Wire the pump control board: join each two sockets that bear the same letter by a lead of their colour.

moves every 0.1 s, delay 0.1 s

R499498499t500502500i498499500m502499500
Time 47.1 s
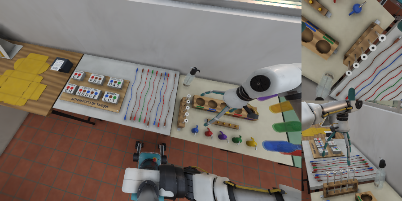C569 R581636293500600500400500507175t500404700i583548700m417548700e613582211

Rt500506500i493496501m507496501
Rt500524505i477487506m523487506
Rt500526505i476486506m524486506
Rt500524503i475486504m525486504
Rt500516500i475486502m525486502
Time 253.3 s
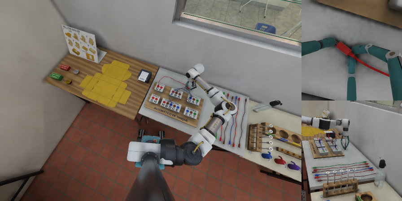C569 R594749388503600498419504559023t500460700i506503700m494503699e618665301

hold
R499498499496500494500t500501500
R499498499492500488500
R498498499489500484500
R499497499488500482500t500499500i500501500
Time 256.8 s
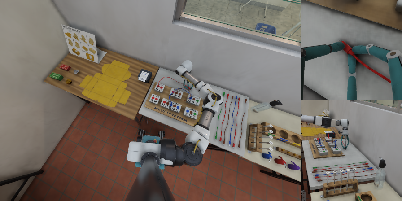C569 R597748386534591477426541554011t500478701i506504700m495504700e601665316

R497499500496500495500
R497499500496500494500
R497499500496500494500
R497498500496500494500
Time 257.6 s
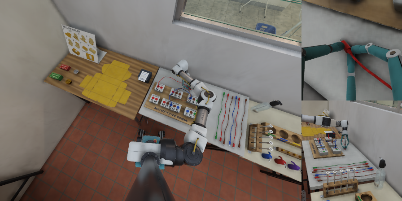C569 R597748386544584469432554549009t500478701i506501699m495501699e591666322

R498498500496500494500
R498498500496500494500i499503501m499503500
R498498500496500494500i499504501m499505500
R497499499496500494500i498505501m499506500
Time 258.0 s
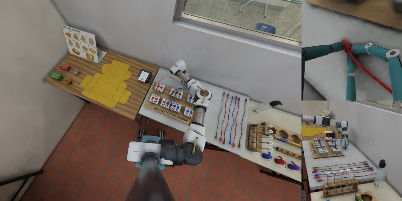C569 R597748386549580465435560547009t500479701i506502699m495502699e585668324

R497499499496500494500t500502500m500502500
R498499499496500494500i499499500m501498500
Ri500497500
Rm501496500
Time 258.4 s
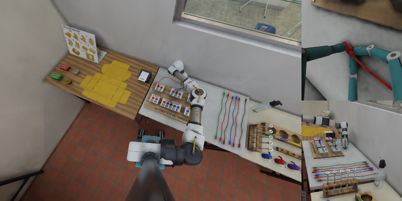C569 R597748386554575461440567544011t500482700i505507700m493506700e579670327

Ri500498499m502495499
Rm503494499
Rt500502499m503495498
Rt500503499m503497498
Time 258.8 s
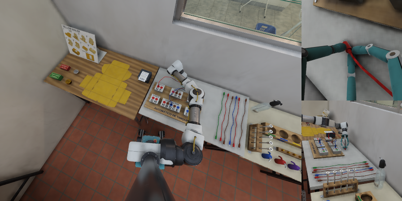C569 R597748386555573460441568543008t500482701i505504700m494502700e577670327

Rm503498498
Rm503500499
Rt500505500m503501499
Rt500504500m502501499
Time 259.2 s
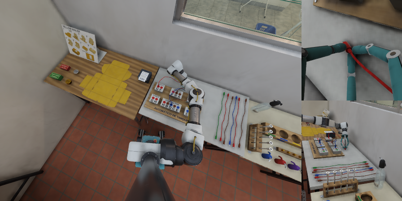C569 R597748386556573460441568543007t500482700i506504700m495503699e577670327

Rt500504500i499499500m501500500
Rt500506499i498497499m499498500
Rt500507498i498496499m498497500
Rt500508497i497494498m498495500
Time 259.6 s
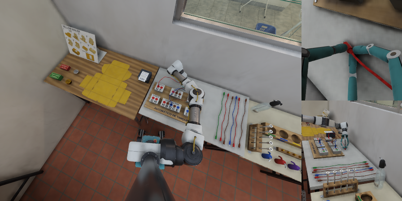C569 R597747386556573460441568543007t500485701i506505700m495505700e577670327

hold
hold
hold
hold
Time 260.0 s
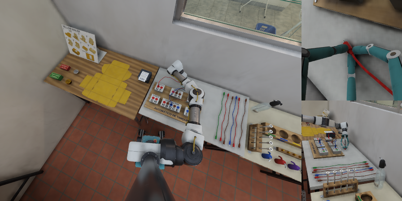C569 R597748386556573460441568543007t500486700i506504700m492503700e577670327

hold
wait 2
R499497497
hold
hold
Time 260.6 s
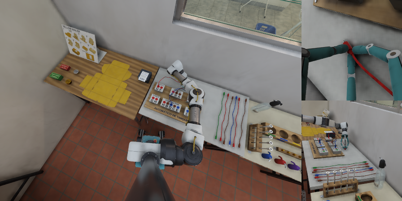C569 R597747386556573460441568543007t500486700i506504700m492503700e577670327

R499498498
hold
hold
R499489498e498494502
R499478498e501484502
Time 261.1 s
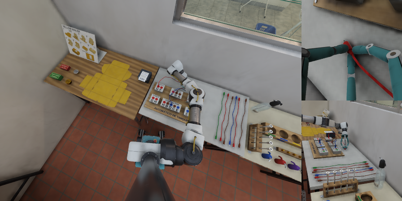C569 R597747386555573460441568543007t500486700i506504700m492503700e578670327

R499461499e504467503
R498452498e504458503
R498459498e502465503
hold
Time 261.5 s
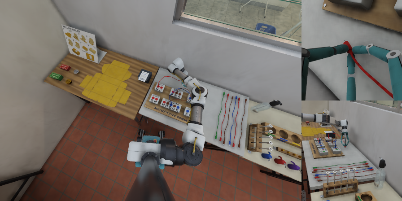C569 R597738386556573461441568543007t500486700i506504700m492503700e580661328

hold
hold
hold
hold
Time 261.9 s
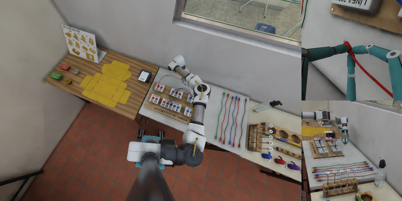C569 R597733386556573460441568543007t500486700i506504700m492503700e580655327

hold
R499484498506501507500e517481494
R499470497511502514500e537465483
R499457496517505520500e554456471
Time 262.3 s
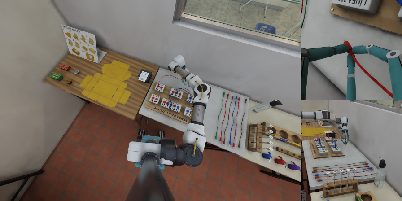C569 R597732386555574461440567544007t500486700i506504700m492503700e582654327

R498454494519507523500
R497451495520510524500
R496447495521512523500
R490441492521514521500
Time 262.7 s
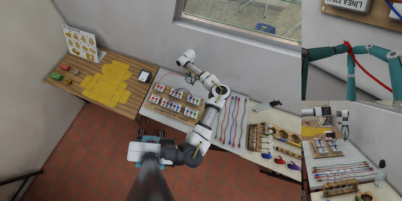C569 R595720386533591475431541559007t500486700i506504700m492503700e600640317

R482438490520515518500e540480459
R470441486516516515500e529479465
R458448483513517511500
R448461479510518508500
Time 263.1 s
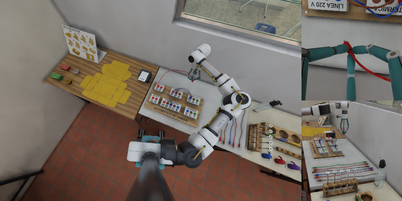C569 R588702385509599494436511576007t500486700i506504700m492503700e614633303

R440472477509518506500
R437484475509518506500
R434491473510518505500
R434496472510518505500
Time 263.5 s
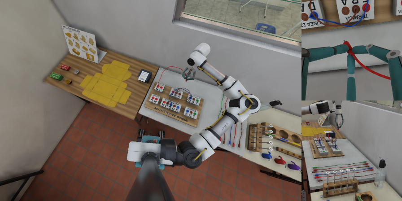C569 R570691379501600505452496588007t500486700i506504700m492503700e618629298

R433498472510518504500
R433499472510518504500
R432499472510518504500
R432499472510518503500
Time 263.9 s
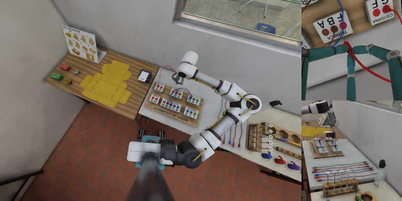C568 R549691371499599517472484594007t500486700i506504700m492503700e617628298

R432499472511518502500e476487520
R431500472511518502500
R432503473511518501500
R435512474510517501500
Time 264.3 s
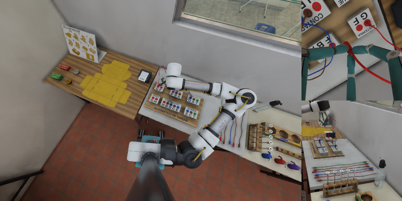C568 R527691363501596529492471595007t500486700i506504700m492503700e609623305

R439524476509515500500
R451539480506511500500e457508532
R464551486e468519527
R480559491
